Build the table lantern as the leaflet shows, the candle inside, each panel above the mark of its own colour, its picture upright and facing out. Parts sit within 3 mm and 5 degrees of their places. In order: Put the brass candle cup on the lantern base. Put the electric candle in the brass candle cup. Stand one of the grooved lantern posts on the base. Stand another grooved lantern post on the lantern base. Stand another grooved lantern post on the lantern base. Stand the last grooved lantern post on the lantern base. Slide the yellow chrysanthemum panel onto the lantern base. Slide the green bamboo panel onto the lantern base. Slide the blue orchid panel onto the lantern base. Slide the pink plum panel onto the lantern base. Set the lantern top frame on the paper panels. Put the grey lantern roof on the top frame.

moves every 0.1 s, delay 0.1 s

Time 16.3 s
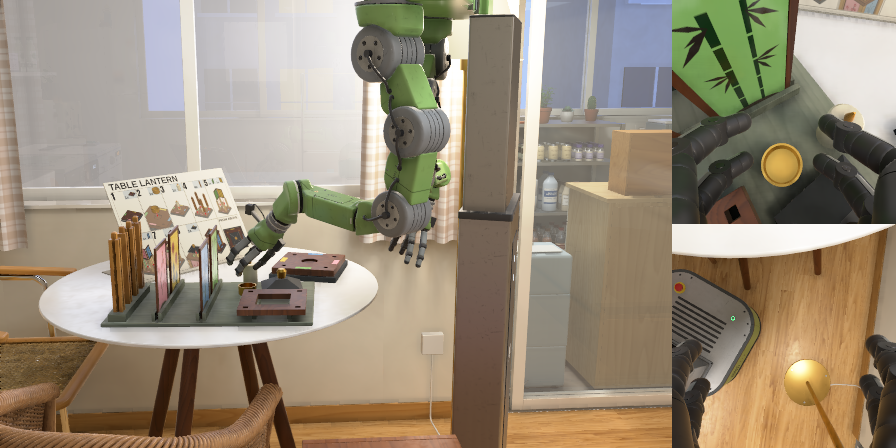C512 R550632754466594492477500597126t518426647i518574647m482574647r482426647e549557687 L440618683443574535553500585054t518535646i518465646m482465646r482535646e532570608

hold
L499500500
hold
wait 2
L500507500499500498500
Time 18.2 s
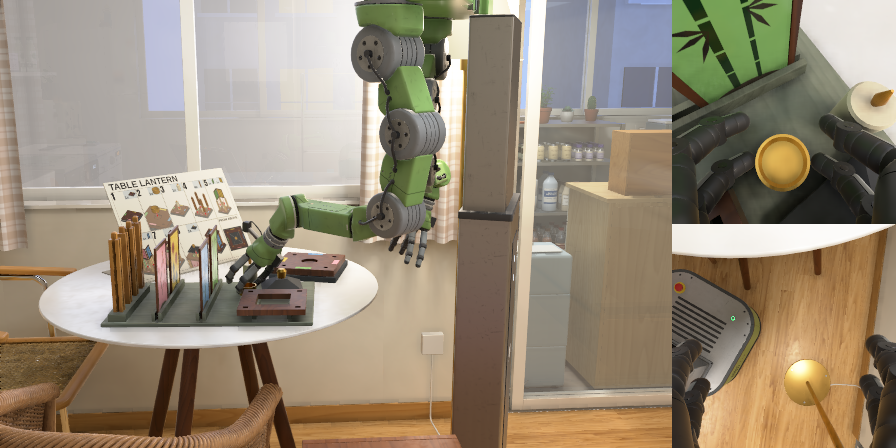C512 R550632754466594492477500597126t518426647i518574647m482574647r482426647e549557687 L440630683446578533552500586054t518535646i518465646m482470646r482530647e530571610

Lm500509500r500494499
Lm500512499r500491499
Lm500513499r500488498
Lm500515497r500486497
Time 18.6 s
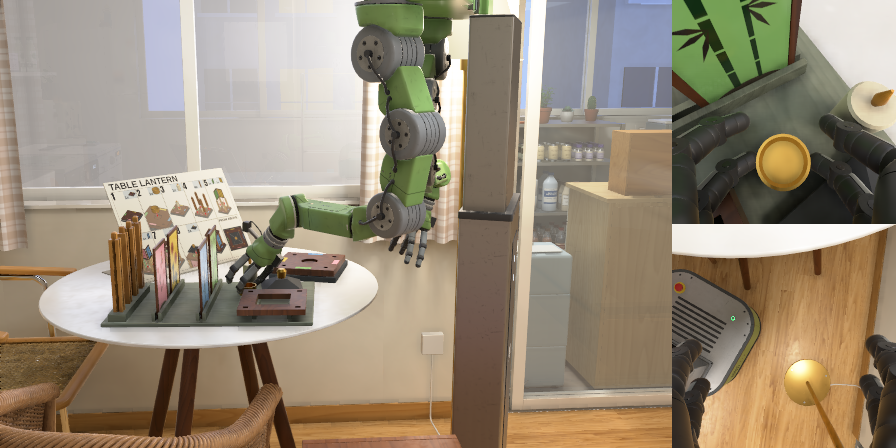C512 R550632754466594492477500597126t518426647i518574647m482574647r482426647e549557687 L440629683446578533552500586054t518535646i518465646m482471647r482529647e530571610

Lm500516496r500484496
Lr500483495
hold
hold
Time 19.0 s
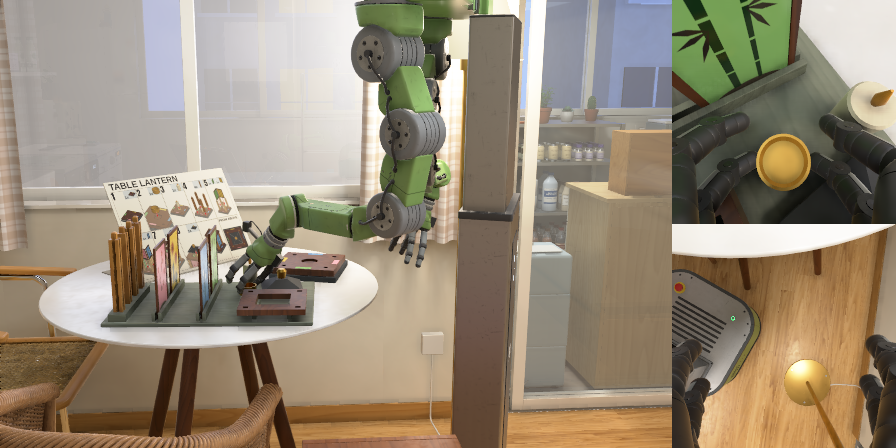C512 R550632754466594492477500597126t518426647i518574647m482574647r482426647e549557687 L440629683446578533552500586054t518535646i518465646m482472648r482528647e530571610

L500495500
L501488500
L502477503500501500500
L504469506500502500500
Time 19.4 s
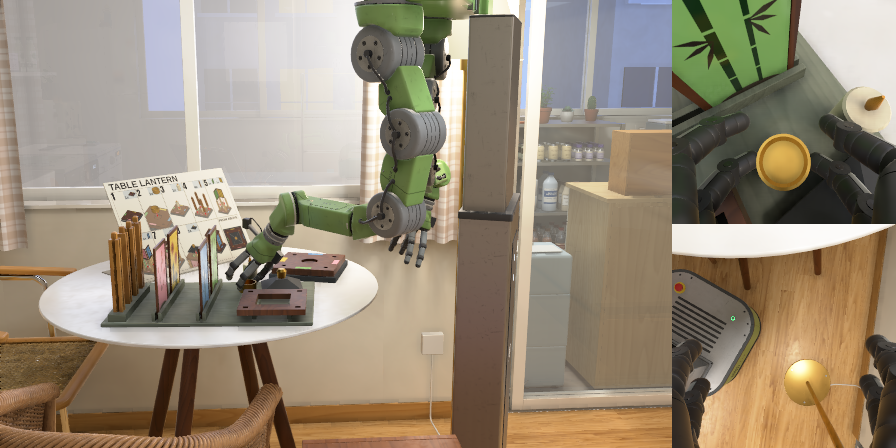C512 R550632754466594492477500597126t518426647i518574647m482574647r482426647e549557687 L440627683446578533552500586054t518535646i518465646m482472648r482528647e530571610

L508461513500503500500
L514460520500505500500
L519466529500508500500
L523476535500509500500e490501508
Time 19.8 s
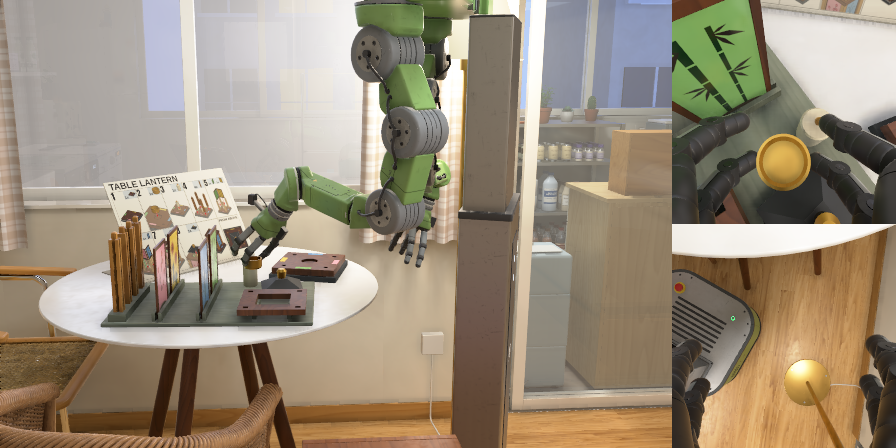C512 R550632754466594492477500597126t518426647i518574647m482574647r482426647e549557687 L444611689448578536557500582054t518535646i518465646m482472648r482528647e529570610

L526487540500510500500e489502511
L528497543500511500500e489502513
L529506544500512499500e490501515
L530511545500512499500
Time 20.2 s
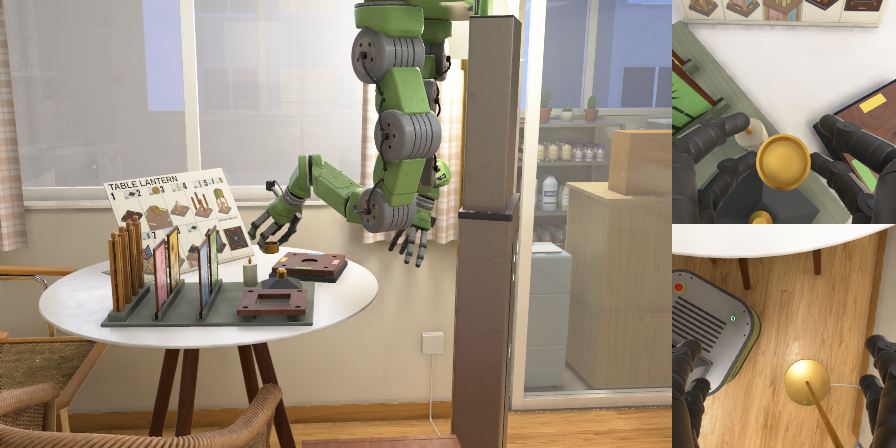C512 R550632754466594492477500597126t518426647i518574647m482574647r482426647e548558687 L455608706453578542568501573054t518535646i518465646m482472648r482528647e525570614

L530513545501512500500
L530513545501512500500
L530514544500512499500
L529514543500512499500
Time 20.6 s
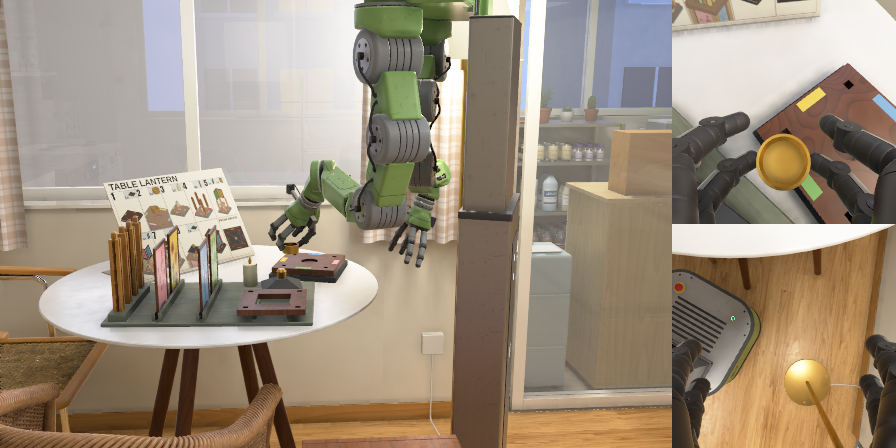C512 R550632754467594492477500597126t518426647i518574647m482574647r482426647e549558687 L468613725461578549579501561054t518535646i518465646m482472648r482528647e522570622

L525514538501511500500
L521514532501509500500
L515512521501506499500
L509510512501504499500
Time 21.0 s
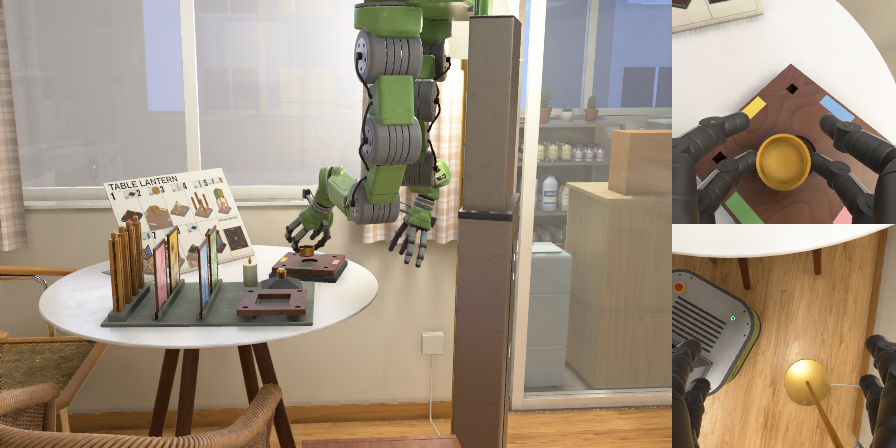C512 R550632754467594492477500597126t518426647i518574647m482574647r482426647e548558687 L477619740468578554586501550054t518535646i518465646m482472648r482528647e520570632

L504506504
hold
L500499499500500500500
hold
hold
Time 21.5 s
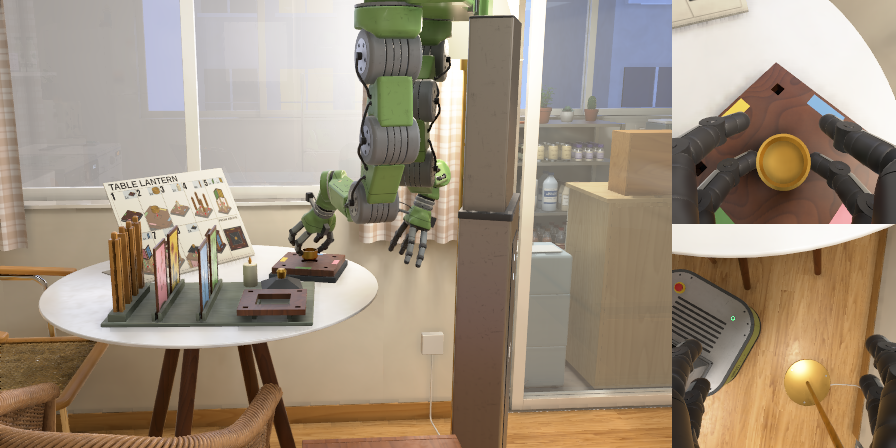C512 R550632754466594492477500597126t518426647i518574647m482574647r482426647e548558687 L479621742470578555588500548054t518535646i518465646m482472648r482528647e519570634

L500501499
L500502499500500501500
L500504499
L501505499500500501500
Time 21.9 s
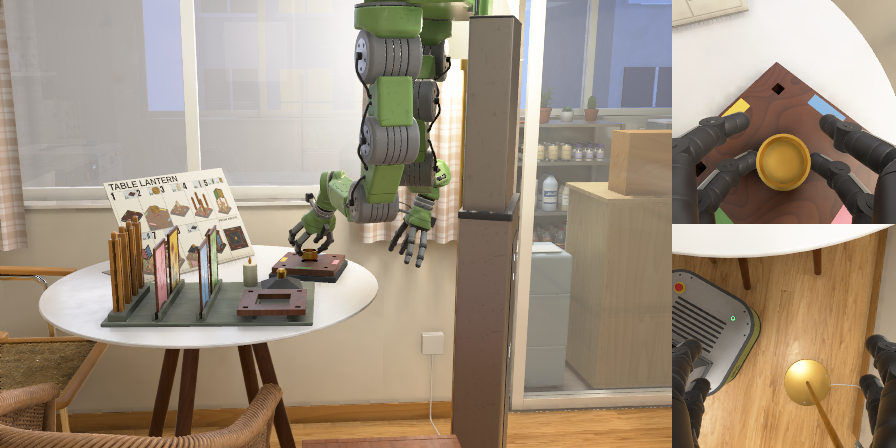C512 R550632754466594492477500597126t518426647i518574647m482574647r482426647e548558687 L479622742470578555588500548054t518535646i518465646m482472648r482528647e519570634

L501506498
L500506499
L500505499
L500503499
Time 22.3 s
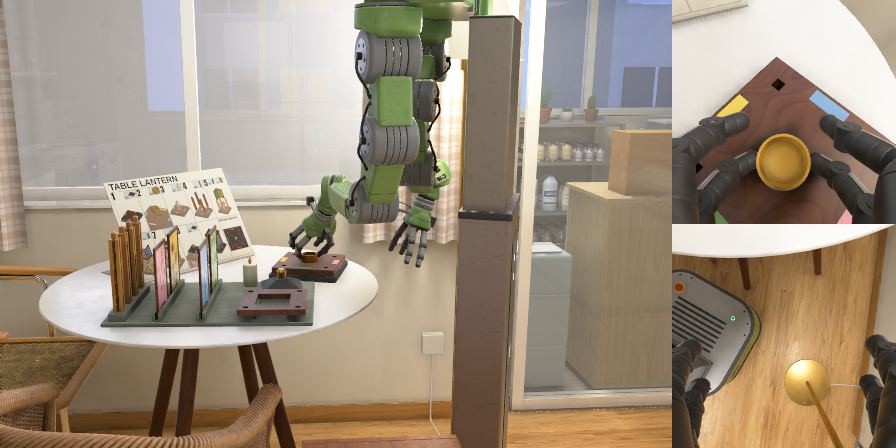C512 R550632754466594492477500597126t518426647i518574647m482574647r482426647e548558687 L479624742469578555588501548054t518535646i518465646m482472648r482528647e519570634

hold
Lm500503498r500497499
Lm500505497r500495499
Lr500494498
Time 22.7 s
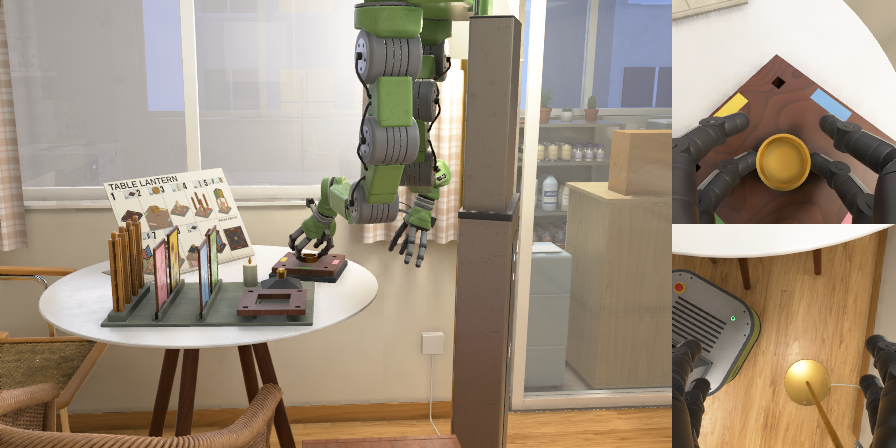C512 R550632754466594492477500597126t518426647i518574647m482574647r482426647e548558687 L479625742469578555588501548054t518535646i518465646m482471648r482528647e519570634

Lt500501500m500498498r500504499
Lm500493500r500510499
Lm500489501r500513499
L501500499m500492502r500510500
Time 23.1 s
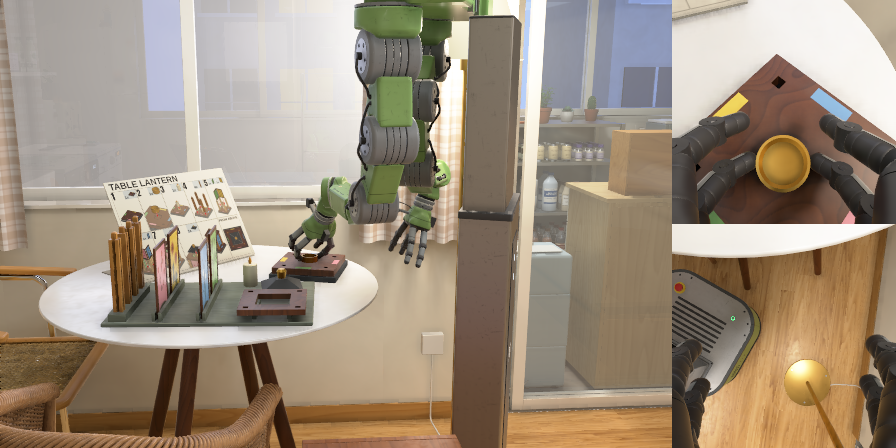C512 R550632754466594492477500597126t518426647i518574647m482574647r482426647e548558687 L479625742469578555588501548055t518536646i518465646m482469646r482532646e519570634

Lm500498500r500502500
L500500499m500502500r500497501
Lm500504499r500493501
Lr500491501
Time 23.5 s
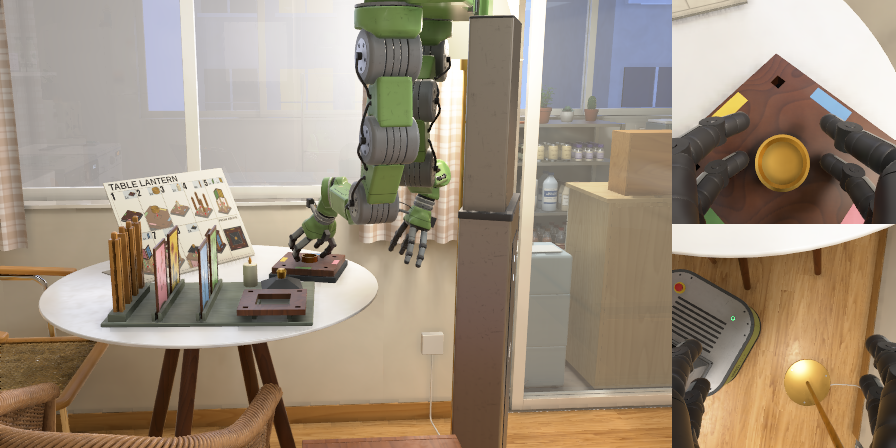C512 R550632754466594492477500597126t518426647i518574647m482574647r482426647e548558687 L479625742469578555588501548055t518536646i518465646m482462647r482539646e519570634

Lm500501500r500489501
Lr500491500
Lr500495500
Lr500501499
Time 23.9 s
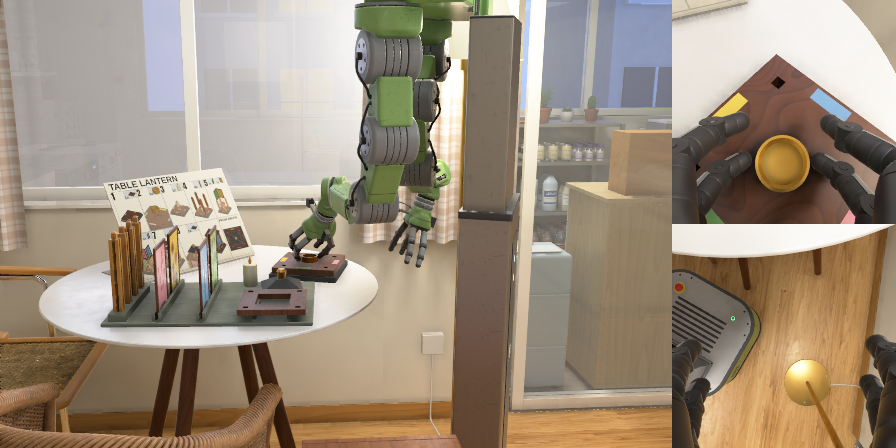C512 R550632754466594492477500597126t518426647i518574647m482574647r482426647e548558687 L479625742469578555588501548055t518536646i518465646m482464647r482531647e519570634

Lr500507499
L500500499r500506499
L500495499r500507500
L500489499
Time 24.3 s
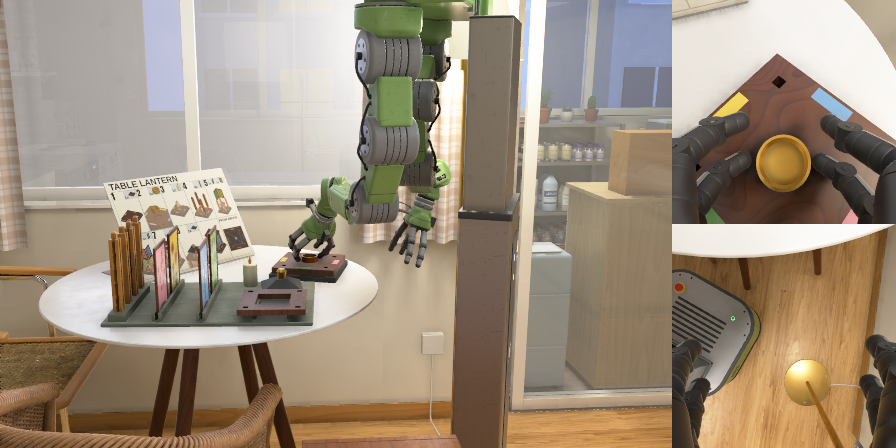C512 R550632754466594492477500597126t518426647i518574647m482574647r482426647e548558687 L479625742469578555588501548055t518536646i518465646m482464647r482534646e519570634

L496481495501500501500r500502500
L491477489r500499500
L483477481502500501500
L476478474502499501500
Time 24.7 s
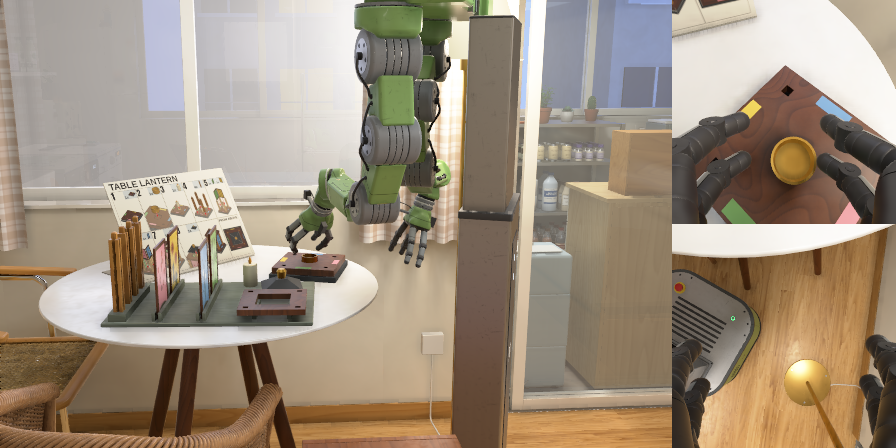C512 R550632754466594492477500597126t518426647i518574647m482574647r482426647e548558687 L476618739468577556588501548055t518536646i518465646m482464647r482536646e520570632

L470482467503499501500
L467485463503499501500
L465488461503499502500
L464488462503499502500
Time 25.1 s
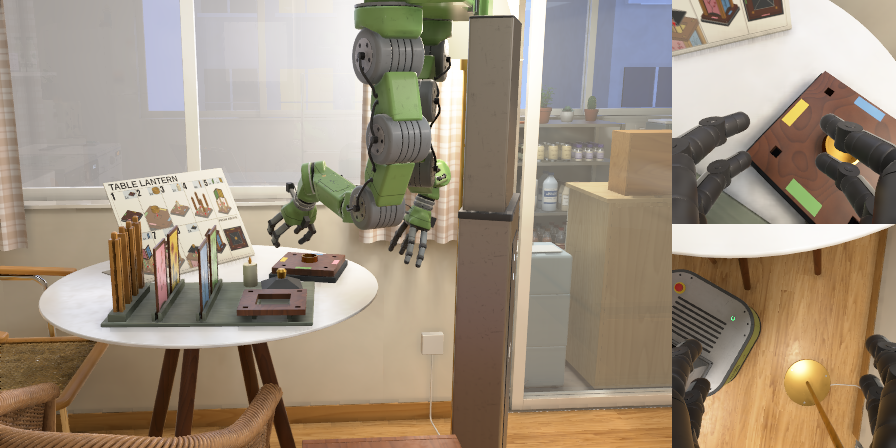C512 R550632754466594492477500597126t518426647i518574647m482574647r482426647e548558687 L464611726467574558587500549055t518536646i518465646m482464647r482536646e521570623

L464490461503499502500
L466493462503499502500
L469498465503498502500
L472502470503498502500
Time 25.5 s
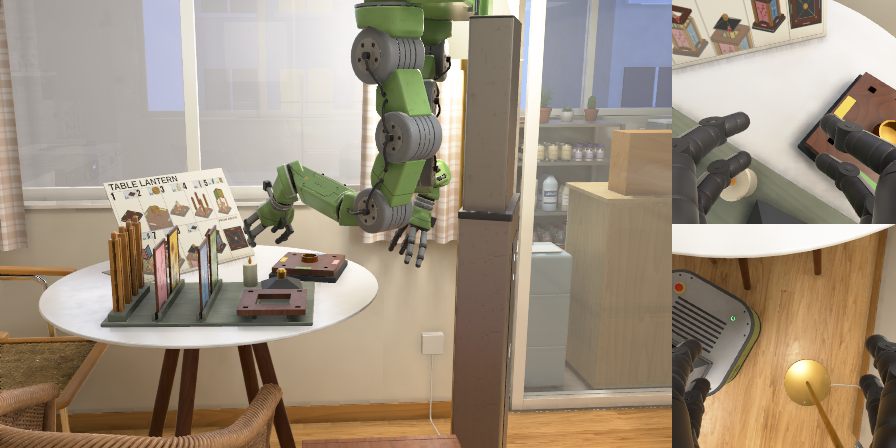C512 R550632754466594492477500597126t518426647i518574647m482574647r482426647e548558687 L449607710465570562587500550055t518536646i518465646m482464647r482536646e523570616

L480505478
L487506486501500501500
L494504493
hold
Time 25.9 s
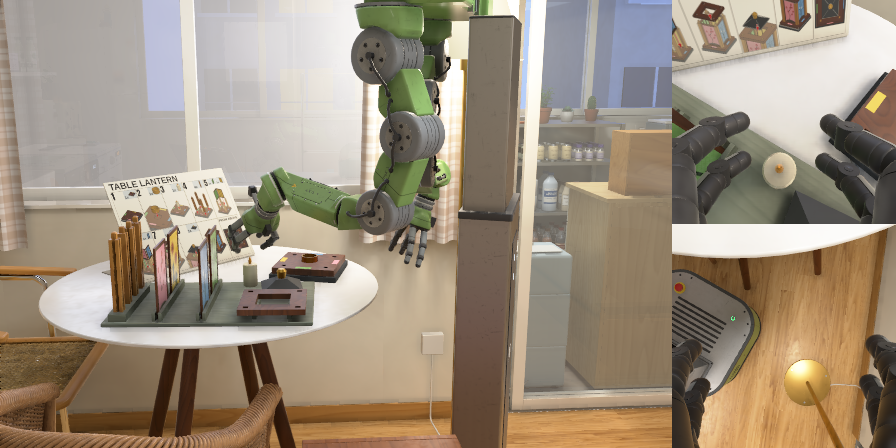C512 R550632754466594492477500597126t518426647i518574647m482574647r482426647e548558687 L441609702464568563586500550055t518536646i518465646m482464647r482536646e524571615

hold
hold
L501508499t500498500i500503500m500504500r500497500
L500518499t500489498i500515497m500516497r500485497
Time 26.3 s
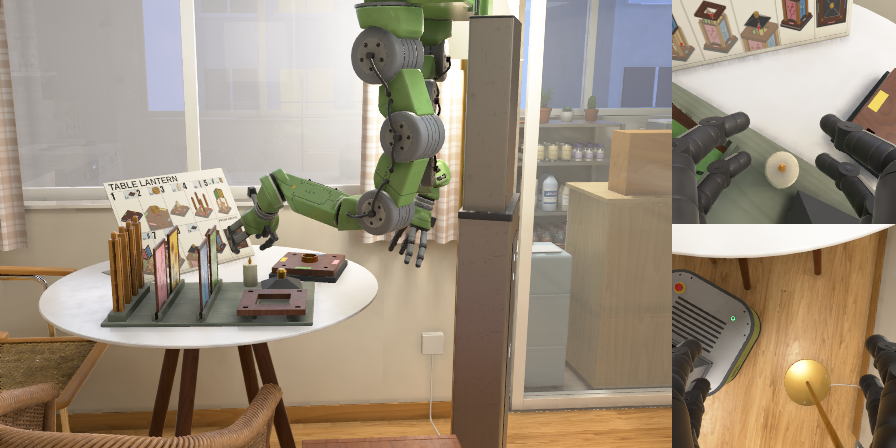C512 R550632754466594492477500597126t518426647i518574647m482574647r482426647e548558687 L441609702463568563586500550055t518536646i518465646m482464647r482536646e525571615

L500526499t500497500i500504500m500504500r500496500
L501527499i500498500m500498500r500501500
L501520499t500504501i500493502
L501512500r500504501
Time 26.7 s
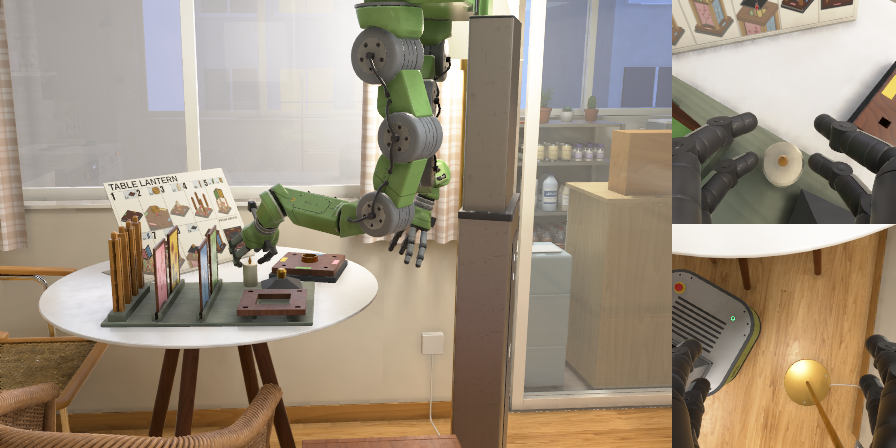C512 R550632754466594492477500597126t518426647i518574647m482574647r482426647e548558687 L441620702463568563586500550046t518532646i518469646m482469646r482530646e525572615

L501506499
hold
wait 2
Lm500509500r500491500
hold
